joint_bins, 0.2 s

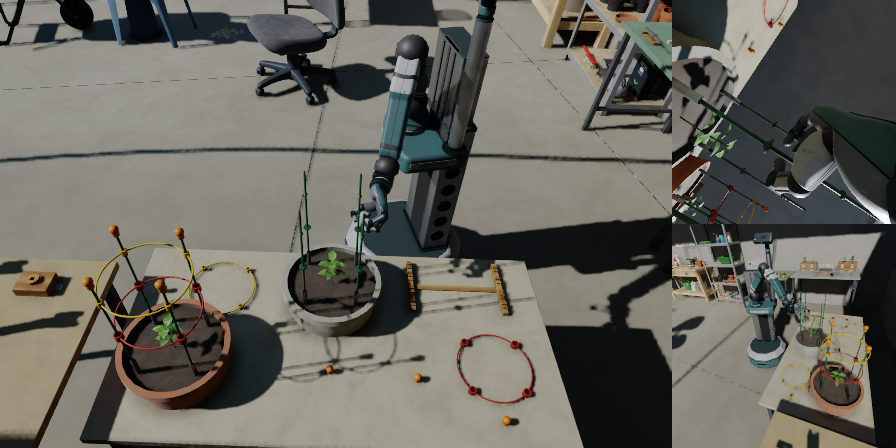R joints -61 28 119 -50 -82, 396 550 921, 90 40 -18, -40 92 3, 12, tips 17 27 106, 18 66 108, 6 43 74. Torso joints 485. Base. Camera 664 1487 1911, -15 -69 -71, -98 20 2

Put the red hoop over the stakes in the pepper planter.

123 117 144 123 128 34 128 128 128 128 128 128 128 128 128 128 128 128 128
